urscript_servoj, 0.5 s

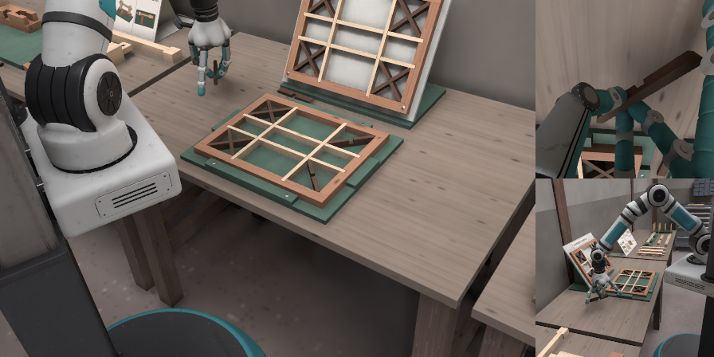R joints -46 40 98 0 43 72, 446 406 74, 0 0 -100, 90 -44 0, 5, tips 0 -11 147, 95 -31 142, 6 8 147, -6 8 147, -100 -32 140. Torso joints 622. Base. Camera -15 -822 769, 33 70 -63, 87 -48 -8
servoj([-0.8076, 0.6904, 1.7024, 0.0042, 0.7495, 1.2571])
rq_move(247)
set_thumb([0.000, -0.011, 0.147])
set_index([0.095, -0.031, 0.142])
set_middle([0.006, 0.008, 0.147])
set_ring([-0.006, 0.008, 0.147])
set_little([-0.100, -0.032, 0.140])
set_torso([0.622])
set_base([0.000, 0.000, 0.0000])

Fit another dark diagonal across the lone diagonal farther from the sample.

servoj([-0.6149, 0.5378, 1.9789, -0.0221, 0.6337, 0.5995])
rq_move(248)
set_thumb([0.000, 0.011, 0.132])
set_index([0.089, -0.029, 0.145])
set_middle([-0.006, -0.011, 0.133])
set_ring([0.005, -0.006, 0.135])
